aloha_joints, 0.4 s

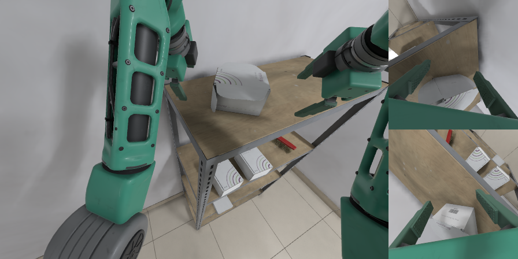R joints 4 31 83 32 58 -150 -22, 584 -290 1585, 53 -10 -84, -82 19 -54, 100. L joints -18 64 28 51 122 143 37, 657 23 1586, 53 -15 -84, 81 -20 55, 101. Torso joints 550. Base. Head 0 47. Camera 280 0 1773, 68 0 -73, 0 -100 0
[-0.322, 1.125, 0.495, 0.886, 2.128, 2.501, 0.649, 0.97, 0.066, 0.548, 1.452, 0.551, 1.009, -2.619, -0.379, 0.96, 0.550, 0.000, 0.000, 0.000, -0.001, 0.822]

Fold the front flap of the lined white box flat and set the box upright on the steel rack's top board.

[-0.309, 0.888, 0.688, 1.101, 2.043, 2.607, 0.547, 1.00, 0.076, 0.288, 1.635, 0.758, 1.003, -2.624, -0.400, 1.00, 0.550, 0.000, 0.000, 0.000, -0.001, 0.822]
